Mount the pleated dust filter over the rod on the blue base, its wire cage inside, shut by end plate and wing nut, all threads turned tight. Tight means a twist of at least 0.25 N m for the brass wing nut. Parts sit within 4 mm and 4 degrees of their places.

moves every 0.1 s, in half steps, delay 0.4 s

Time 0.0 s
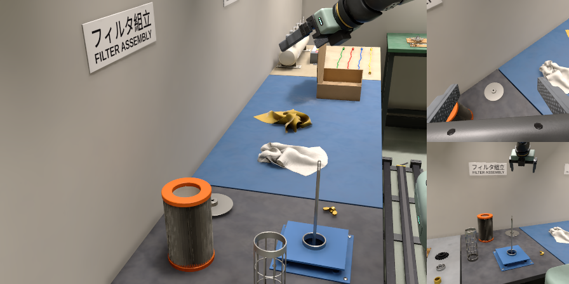C525 R549564507444557561578510562110e664528508

hold
R497508490500496500500
R492520476500492498482
R485538457500486498500
R480554439500478498500
R477564427500472496500
R475568424500472494500
R474570420500472494500
R474570420500470494500
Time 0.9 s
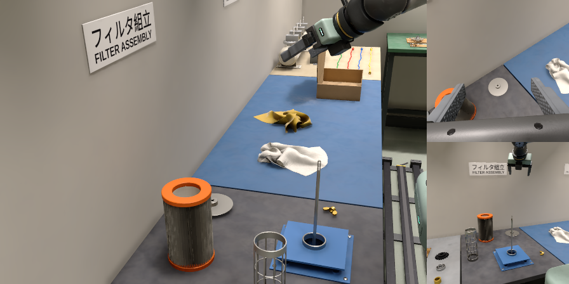C525 R547571500440557556573510568092e663528507

R476570421500470494500
R476570421502470494500
R476570419502470494500
R476568419500470494500
R476570419500472494500
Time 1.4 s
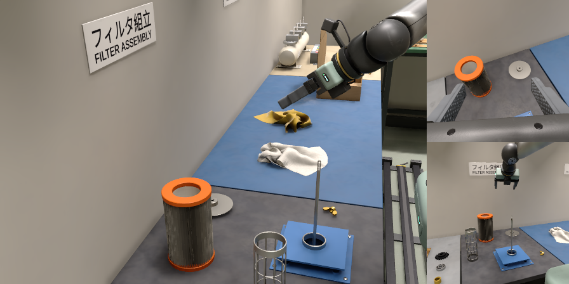C525 R540590479430561538552506585092e655528503

R476570421500472494500
R476570421502470494500
R478568421501470492500
R480566421501472492500
R481564427502474494500
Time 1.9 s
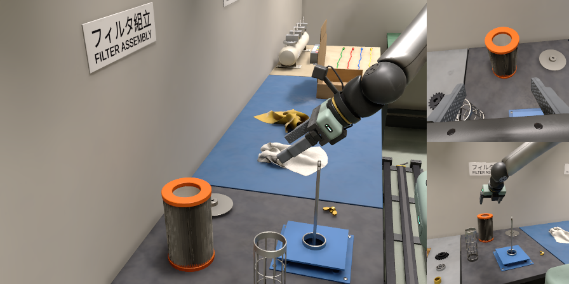C525 R533609456426565519527503596092e643530495

R484552441500478496500
R489538459500484496500
R494520476500490498500
hold
hold
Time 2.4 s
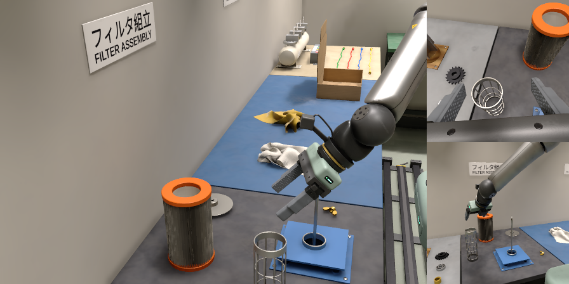C525 R527629434428570500499500600092e625537484

hold
hold
R502518500
R504536500
R498550498e484514473
R490554499
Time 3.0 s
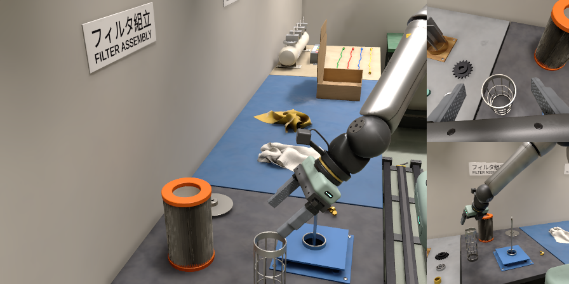C525 R527631431429571496495500600092e623538483

R486548497
R484534501
R486524501
R486522499
R486522499
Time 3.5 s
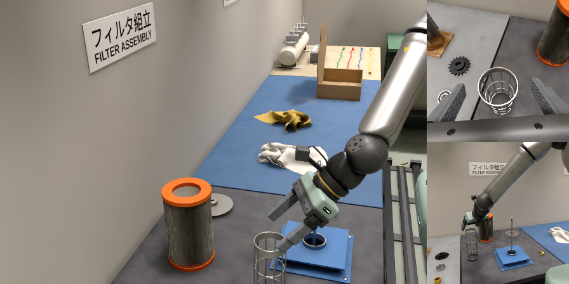C525 R526641430429571496495500600092e620541478

R486520499
R492512501
R498504500
hold
R500500500500502498463
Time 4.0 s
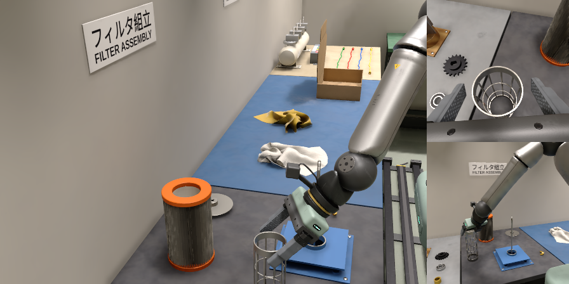C525 R522650430429571496495500600092e614546474

hold
R500500500500500500500
R500500500
hold
hold
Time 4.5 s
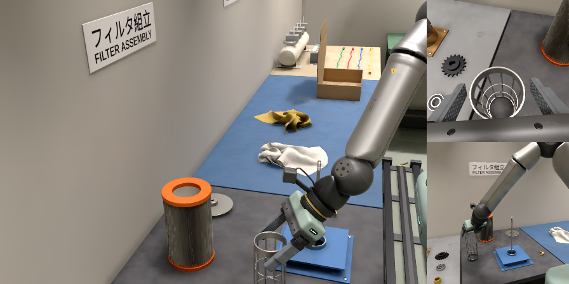C525 R521651430430571497496500600075e613547473

R500480500
R500458502500504500500
R500430504500506500500
R502414504500508500500
R505402508500510502500
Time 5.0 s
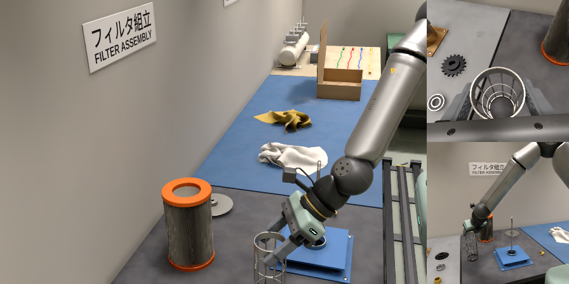C525 R521650430430571497496500600066e614546474

R507398512500510502500
R509398515498510500500
R514400521498512500500
R516402525500512502500
R520404529500510500500
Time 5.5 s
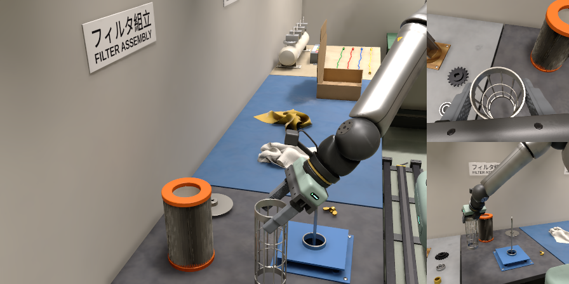C525 R522629432430571502503500600066e620540480

R525406538500510500500
R529412546500510502500
R536420552500512502500
R540428559500512500500
R547440569500510500500
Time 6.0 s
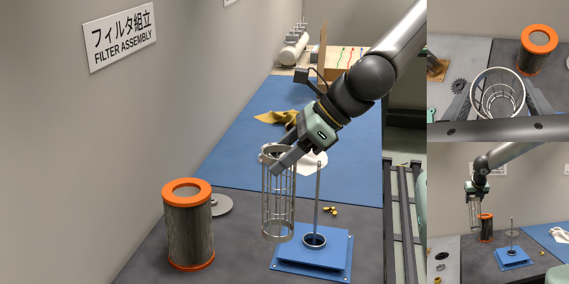C525 R527599440430571510514500599066e634533491

R551452575500510500500
R556464580500512500500
R556476580500512500500
R556490578502510500500
R551500573502510500500
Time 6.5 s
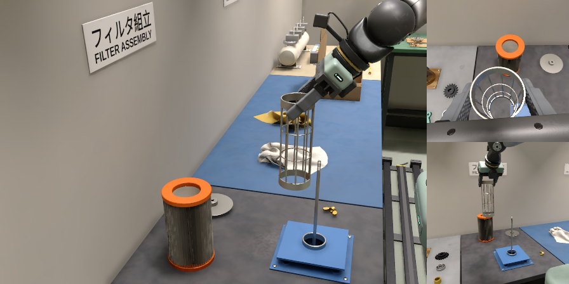C525 R539581458431571517524500597066e652528501

R538506555500508500500
R525506536
R511504517500502500500
hold
R500500500
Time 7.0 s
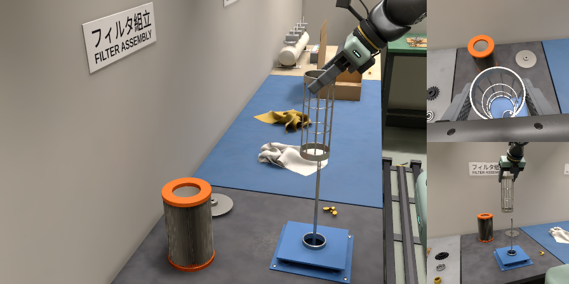C525 R552578476433571523532500595066e668528507

hold
R500502500
R502518500
R502540500500500498500
R502564496502500498500
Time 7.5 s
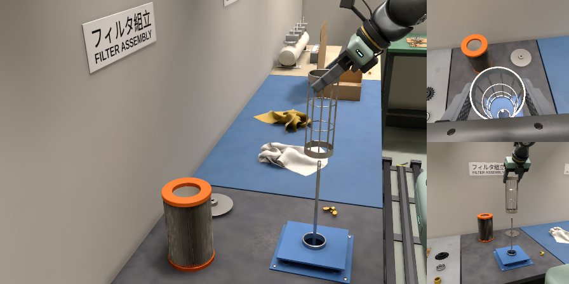C525 R554579480433571524534500594066e673529509

R499582492504500498500
R497590492506500498500
R497592492
R497592492504500498500
R499592492506500498500
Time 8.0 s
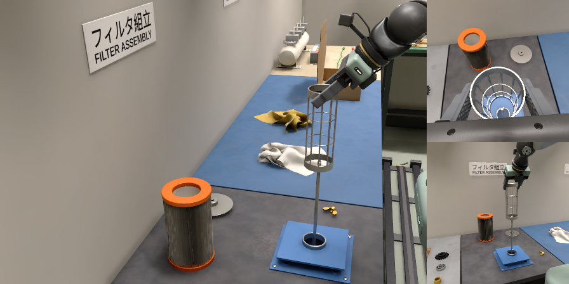C525 R555590479434571524534499594066e671529508

R497592492506500498500
R497592490504500498500
R499588490504500498500
R499584492504500498500
R500566494504500498500
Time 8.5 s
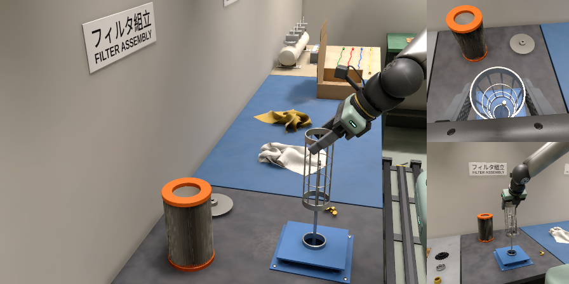C525 R554619477435571528534493594066e655528502

R500544496
R500526498
R500516502
R502508504
R505502508
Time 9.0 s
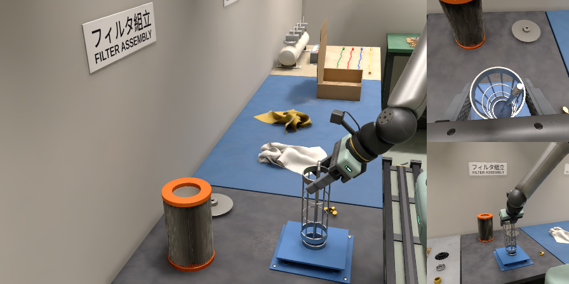C525 R553638475436571530533490594066e640530497

R505502510
R503500508
R502502506
R500504504
R502506506
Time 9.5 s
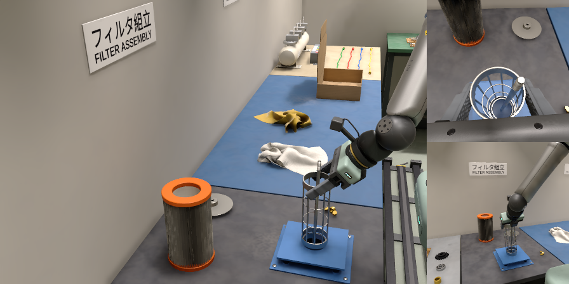C525 R554641476436571530533490594066e637531496

R503506508498500500500
R505506510496500500500
R505506510494502502500
R505508510494500502500
R505508510492500503500
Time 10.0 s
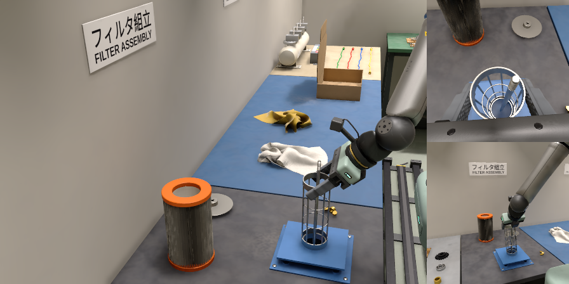C525 R554643478435571528533493594066e637531496

R502508506
hold
hold
hold
R500508500498500498519
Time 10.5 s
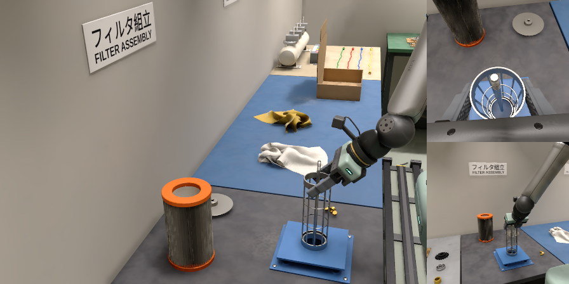C525 R555643480433571524534500594066e639530497

hold
hold
hold
R500490500
R498472500500498500500
R492450499500494500460
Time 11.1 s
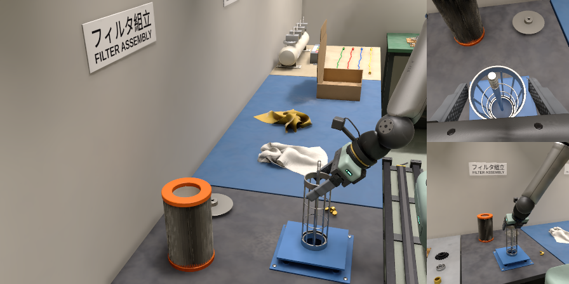C525 R555644480434571524534500594085e639531497

R484428495502492502460
R463420493502490502469
R441426490500488502500
R421444486500488502500
R409464482500488502500
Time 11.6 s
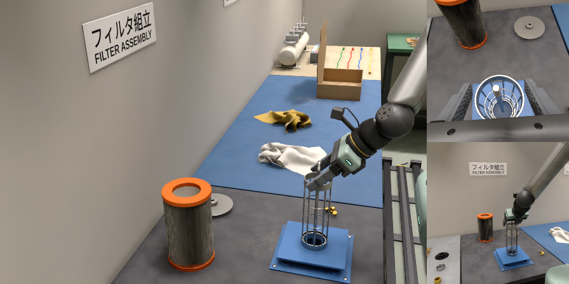C525 R554636480433571522531500595064e645529499

R401482483500488502500
R399496483500488502500
R400506481500488502500e423522483
R400512481500486504500
R400518481500486504500
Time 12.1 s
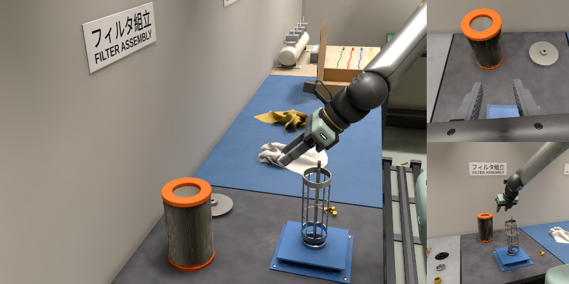C525 R531621475430570514520500598043e641530500

R401522483500488502500
R406526481500488502500
R413528482500488504500
R427526487500490502500
R449520490500494502500
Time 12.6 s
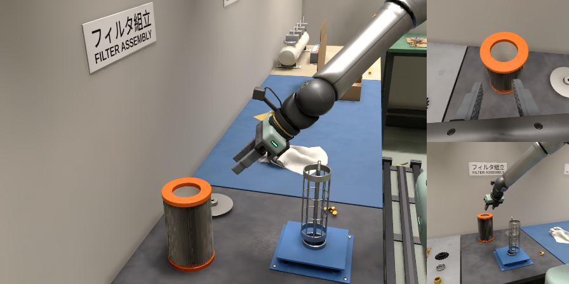C525 R506623471428569507509500600043e623536497

R472510494498496502500
R490504495
hold
hold
hold
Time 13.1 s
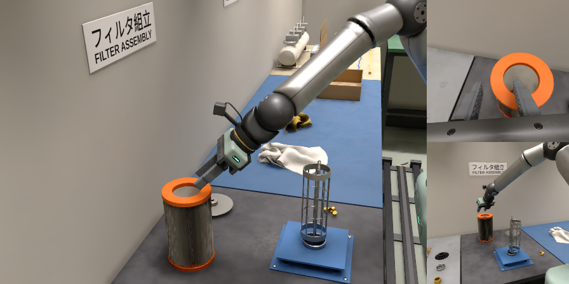C525 R487630467426568501501500600043e605546496

hold
R520498505500502500500
R545494509500506500540
R571490513500508498540
R590490520500512498540
R602490521500514498520
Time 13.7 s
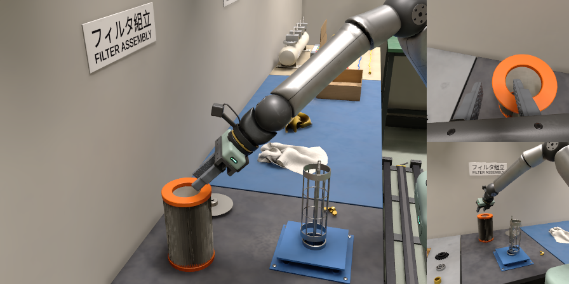C525 R487630467426568500500501600043e605546496

R608490520500514498500
R608490522500514498500
R608490522500514498500
R608492522500514496500
R608492522500514496500
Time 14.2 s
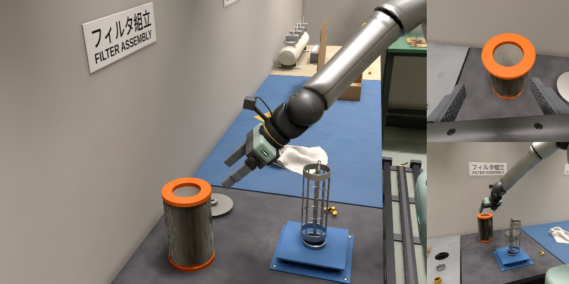C525 R506627471427568506509501600092e620537495

R608494522500514498500
R608496522500514498500
R604498521500514496500
R596500519500512496500
R571506515500510498500
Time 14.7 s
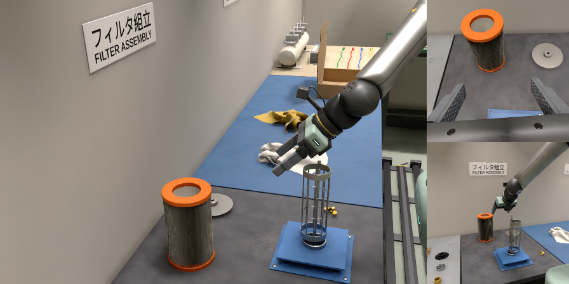C525 R539624478429569515523502597092e648529501

R547510509500506498500
R522508502500504498500
hold
R500500500
hold
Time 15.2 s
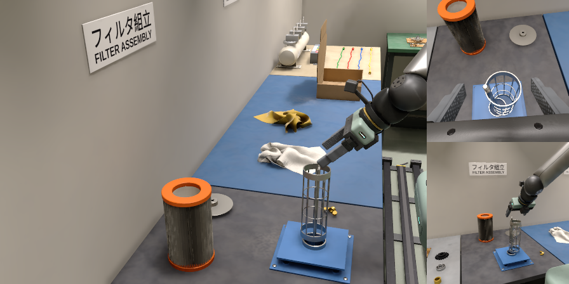C525 R562624483432570522533502594092e664528506

R498502500
R490514503498500500500
R478526506
R470538506498500498500
R470544506496500498500
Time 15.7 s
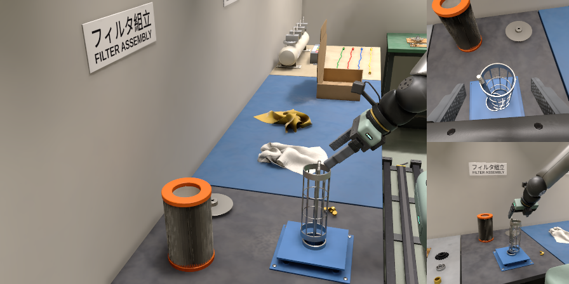C525 R565625484433571523534502594092e666528506

R476538508
R482528505
R486522505
R488520503
R494512502
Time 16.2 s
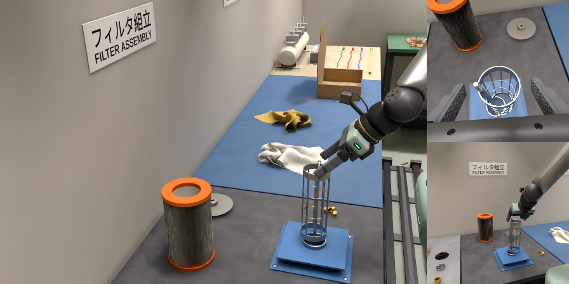C525 R558634485434572521534504594092e653528502

hold
hold
R500500498500498500463
hold
hold
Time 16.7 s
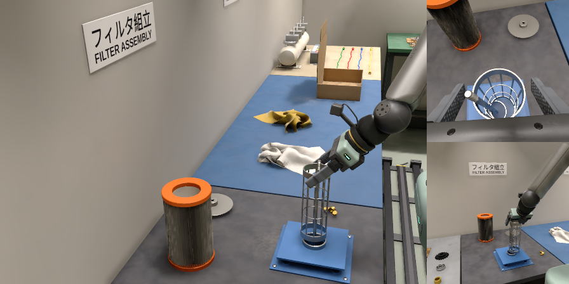C525 R555639486434572521534504594092e648529501

hold
hold
hold
R502494498498500502500
R504488494494500504500
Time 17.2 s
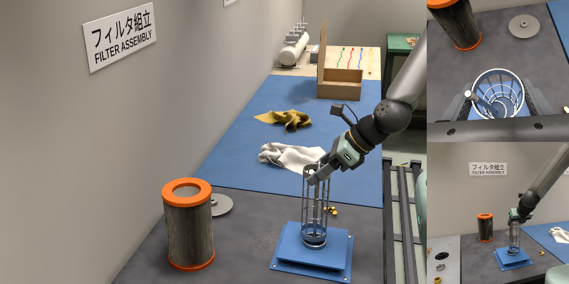C525 R555639486433572521534504594066e648529501

R506490494490500505500
R508496495490502503500
R506504498
R502508498498500502500
R498508496
R498504494
R497500492
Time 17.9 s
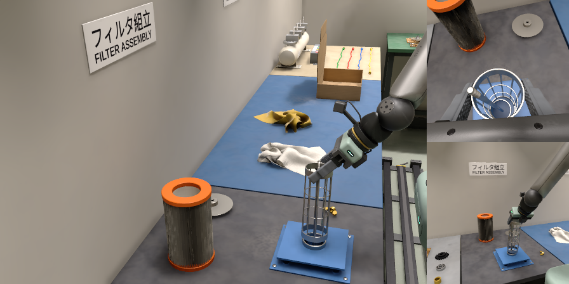C525 R557638485432571517534511593066e651529502

R497500492
R498502494
R498504494
R498504494500500500500
R497504492502500500500
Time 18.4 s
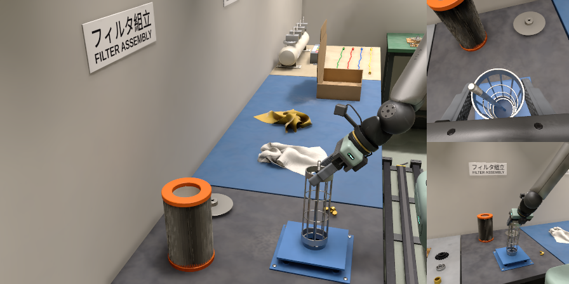C525 R556639484431571517534511593066e649529501

R497504490504500500500
R497506490506500498500
R495506488506500498500
R495506488508500497500
hold
